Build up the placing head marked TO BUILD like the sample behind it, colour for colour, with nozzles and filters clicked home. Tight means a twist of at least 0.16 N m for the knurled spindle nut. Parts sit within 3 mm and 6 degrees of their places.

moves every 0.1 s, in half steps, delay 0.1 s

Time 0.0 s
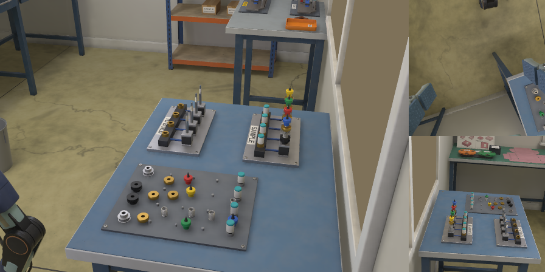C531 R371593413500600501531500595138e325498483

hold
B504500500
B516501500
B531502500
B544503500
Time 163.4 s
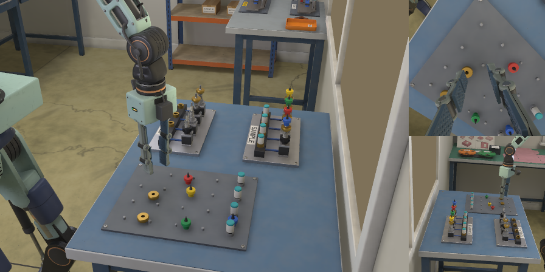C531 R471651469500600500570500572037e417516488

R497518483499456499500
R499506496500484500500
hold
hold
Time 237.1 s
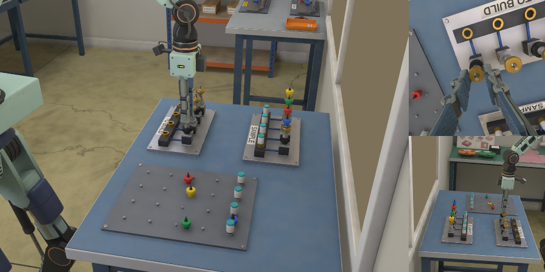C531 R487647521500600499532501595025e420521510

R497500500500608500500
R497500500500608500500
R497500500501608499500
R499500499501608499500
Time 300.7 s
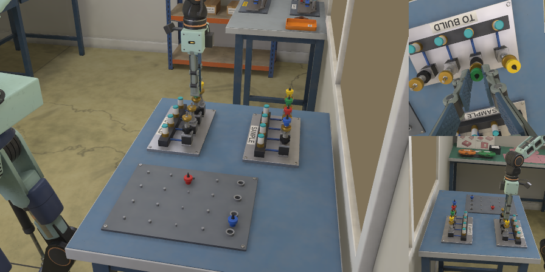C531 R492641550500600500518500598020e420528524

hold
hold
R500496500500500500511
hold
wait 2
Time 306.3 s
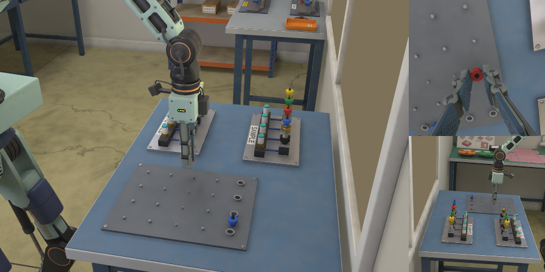C531 R489653481500600500518499598020e425524493

R501448585
R501454591
R501460593
R499468595
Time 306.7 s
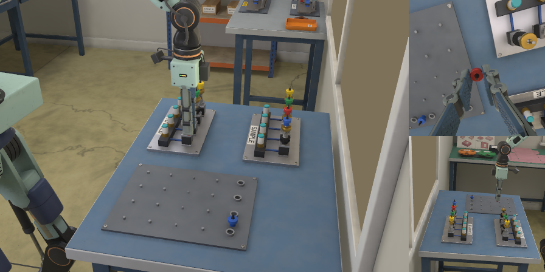C531 R489641499500600500518500598020e419518502

R501474596
R499480598
R499488595500500500500
R499496589
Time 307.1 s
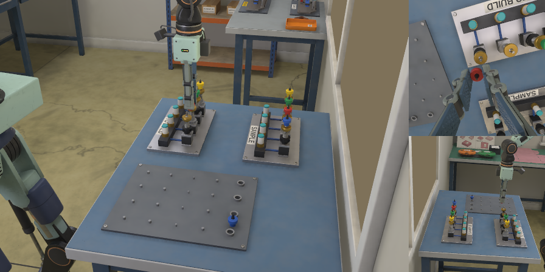C531 R489635520500600500518500598020e416518510

R502508566
R500516540
R500514517
hold
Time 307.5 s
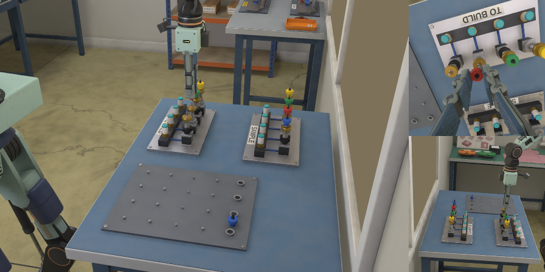C531 R489636535500600499518501598020e417521517

hold
hold
hold
R500506500
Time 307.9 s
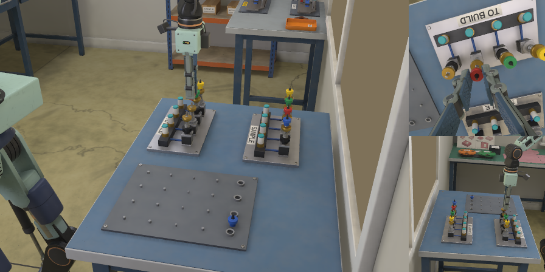C531 R490636536500600500518500598020e417521517

R500512500
R500514500
R500512500
R500512500
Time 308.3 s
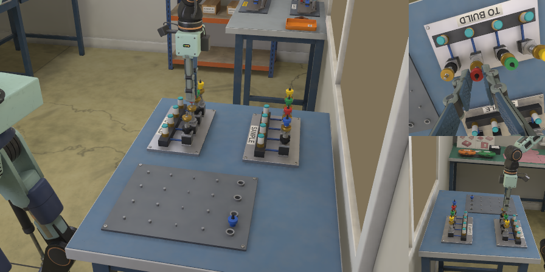C531 R490639536500600500518500598020e418522517

R500514500
R500518500
R500522500
R500526500
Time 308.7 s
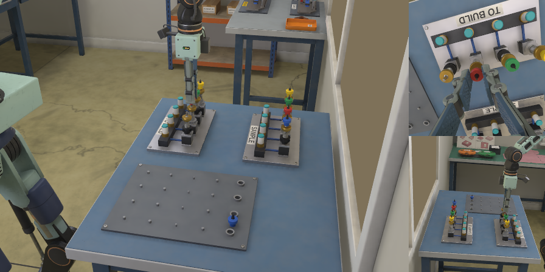C531 R490640536500600500518500598020e418523517

R500530500
R500534500
R500536500
hold
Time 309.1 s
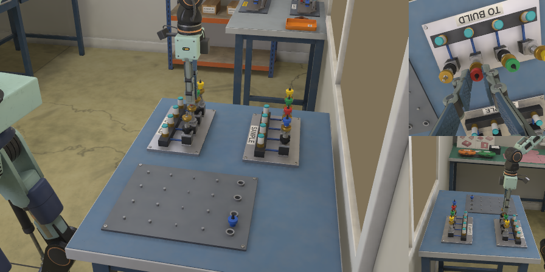C531 R489641536501600500518500598020e419523517

hold
hold
R500516500
R500506500
R500500500
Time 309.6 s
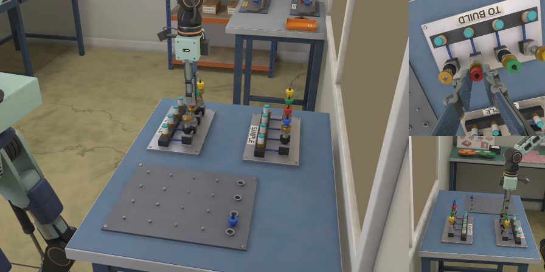C531 R490641536501600500518500598020e419523518

R500496500
hold
hold
hold
R500496500500500500511
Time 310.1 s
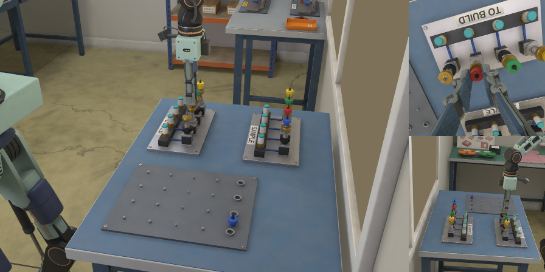C531 R490641536500600500518500598020e419523517

hold
hold
hold
hold
hold
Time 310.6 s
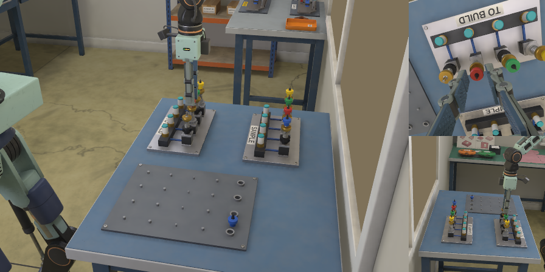C531 R490641536500600500518500598031e419523517

R500480500
R501458493500502500500
R510448467500512500500
R517452438500522500500
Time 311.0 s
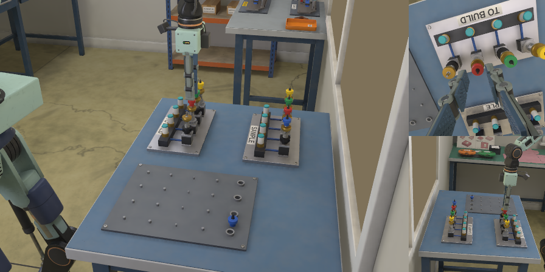C531 R490635534500600500520500598031e417521516

R522470415500526500500
R525490401500528500500
R528506398501528501500
R529514399500528500500
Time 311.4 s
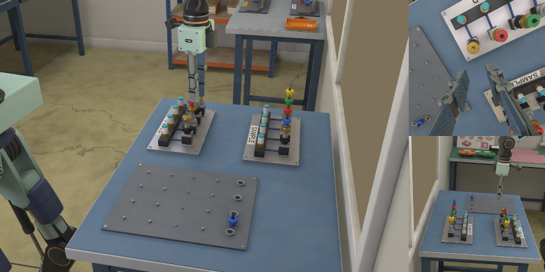C531 R495630515500600500539500592031e417518510

R530518398500528500500
R528520398500526500500e531524474
R528524398500526500500e531526474
R526526402499526499500e532528467
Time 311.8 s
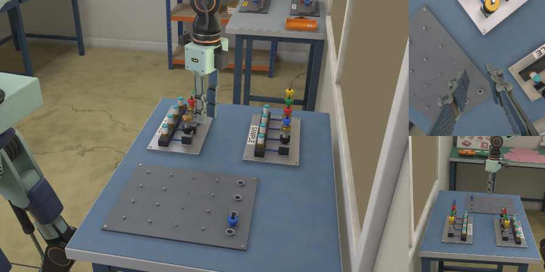C531 R501634493500600501557500582031e423522503

R526528402497528500500
R526530402500528500500
R526532402500528500500
R526534402499528499500
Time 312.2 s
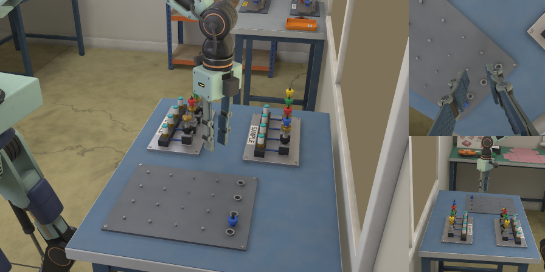C531 R507640471499600501574500568031e431530494

R526536405499526499500
R526540405499526499500
R525544407499528499500
R521544419500526497500
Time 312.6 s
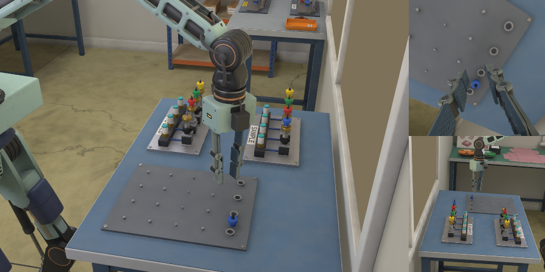C531 R512648450499600500586501551031e438541484

R517538443500526497500
R510530465499526499500
R506518486499516499500
hold
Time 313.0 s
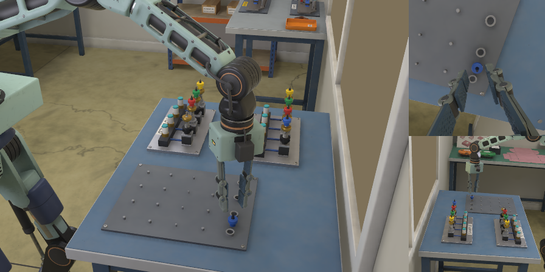C531 R515656439499600500594500534031e443553476

hold
hold
R500506500
R499514499
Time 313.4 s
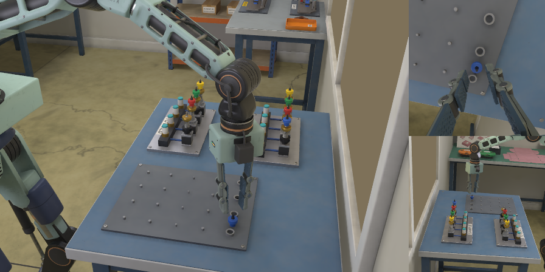C531 R515656438500600500594500533031e443553476

R499522499
R500526500
R500528500
R500526500
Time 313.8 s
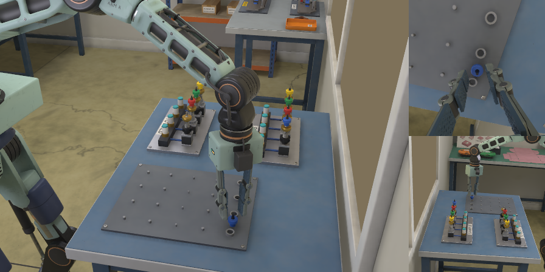C531 R515661438500600500594500533031e444555475

R500520500
R500514500
R500508500
hold
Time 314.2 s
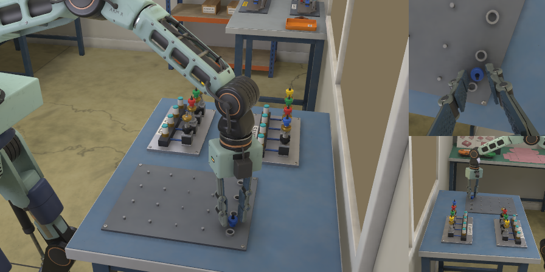C531 R515665438500600500594500533031e445558475

hold
hold
R500500500500500500469
hold
hold
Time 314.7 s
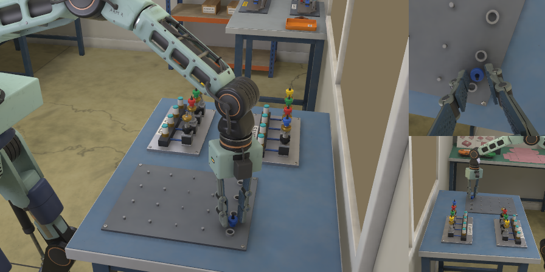C531 R515666438500600500594500533026e445558475

hold
hold
hold
hold
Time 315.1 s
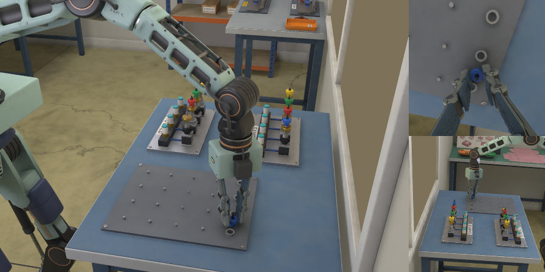C531 R515666438500600500594500533020e445558475

hold
R499480501500488500500
R496462510500476500500
R487450535500472500500
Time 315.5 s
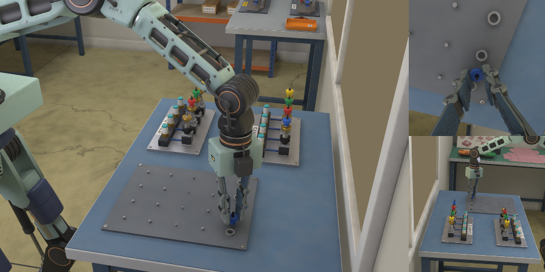C531 R515663438500600500592500539020e444557475

R479450564501474501500
R472452579499474501500
R469458585499472501500
R468462589500472503500
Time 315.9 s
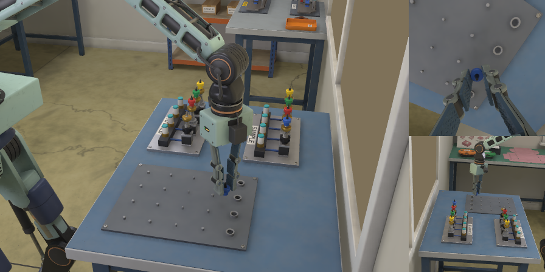C531 R510652453501600499582500557020e439543482

R468464592500474503500
R469468591501474501500
R468470589501472501500
R467470591501472501500
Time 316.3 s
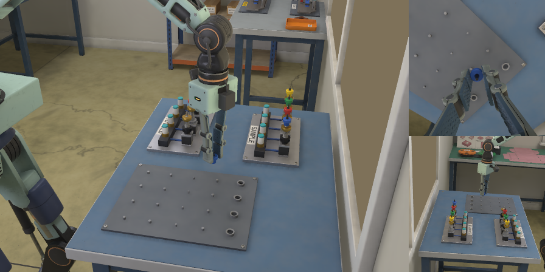C531 R503645473500600500569500573020e431531492

R467472594501474501500e465466544
R467474594499474501500e466470543
R468476595499472501500e465472536
R468478592501472501500e468476530
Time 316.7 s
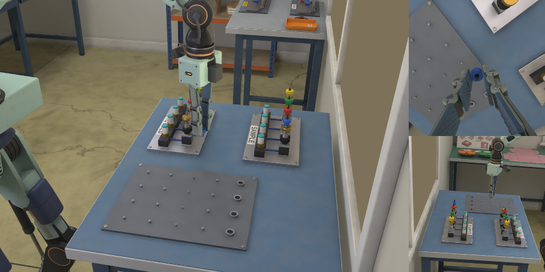C531 R497639491500600500554500584020e423522501

R468482592501474501500
R468486592501474501500
R471492584500474500500
R479504561500472500500
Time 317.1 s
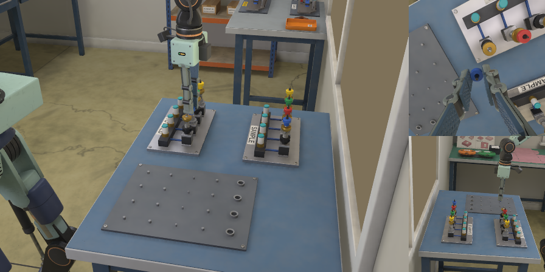C531 R490635511500600500535500594020e416518508

R488512538501474501500
R493510518501484501500
hold
hold
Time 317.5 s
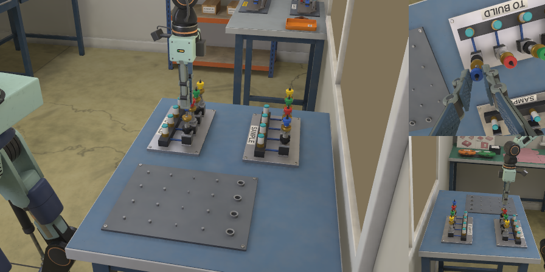C531 R487637521500600500518500598020e415517511

hold
hold
hold
R500506500
R500512500
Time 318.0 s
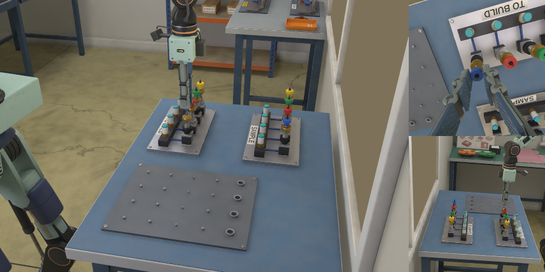C531 R487637521500600500518500598020e415517511

R500514500
R503514500
R503514500
R501514499
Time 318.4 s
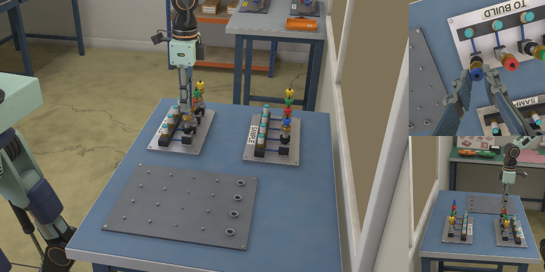C531 R487639521500600500518500598020e416518511

R500518500
R500522500
R501526499
R501530499
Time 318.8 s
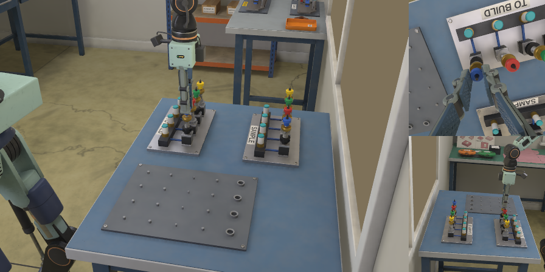C531 R487640521500600500518500598020e417519511

R501532499
R501534499
hold
hold
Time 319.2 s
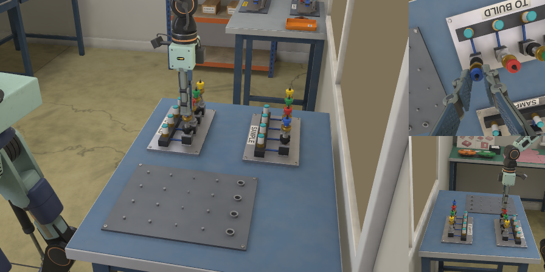C531 R487641521500600500518500598020e417519511

hold
R501516499
R501506499
R500500500
R501496499
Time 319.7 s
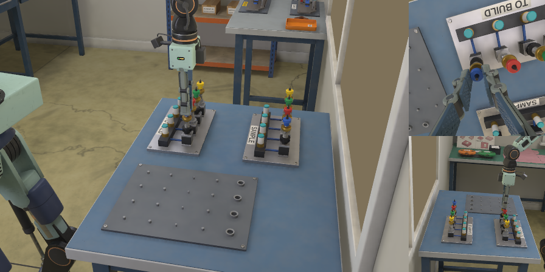C531 R487641521500600500518500598020e417519511

hold
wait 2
R500496500500500500517
hold
R500496500
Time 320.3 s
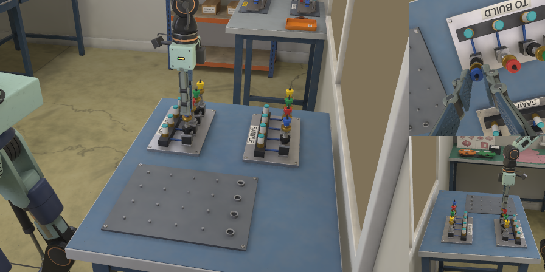C531 R487641521500600500518500598020e417519511

hold
hold
hold
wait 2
R500480500
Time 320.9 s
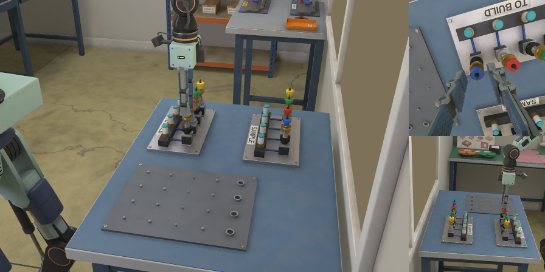C531 R487641521500600500518500598037e417519511

R500456500
R494426500
R484410502
R466408506
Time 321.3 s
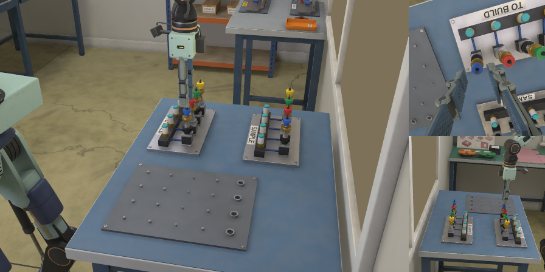C531 R486632521500600500518500598037e413515510

R452424509
R451448507
R459472507
R479490504
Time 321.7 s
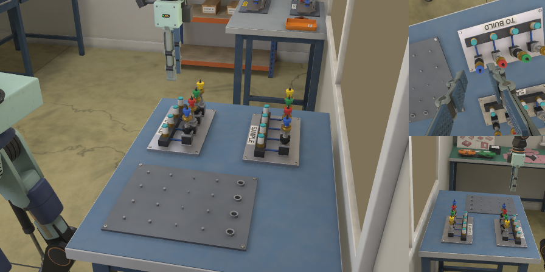C531 R479616523500600500518500598037e400507507

R494498503
hold
hold
hold
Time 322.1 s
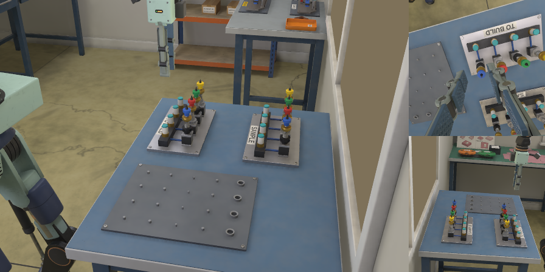C531 R474613523500600500518500598037e397506506

hold
hold
hold
hold
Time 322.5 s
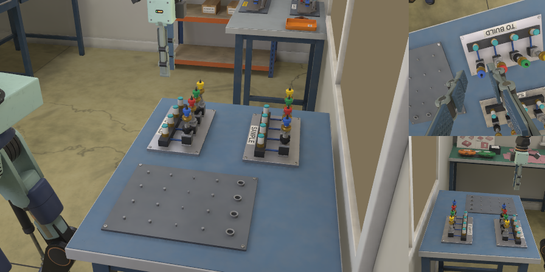C531 R474613523500600500518500598037e397506506

hold
hold
hold
hold
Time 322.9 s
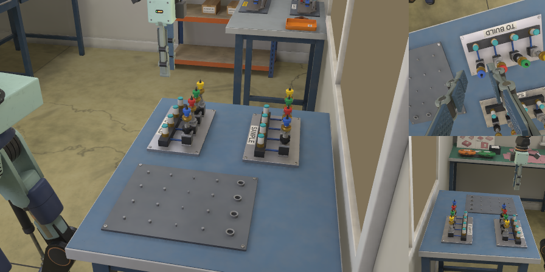C531 R474613523500600500518500598037e397506506

done
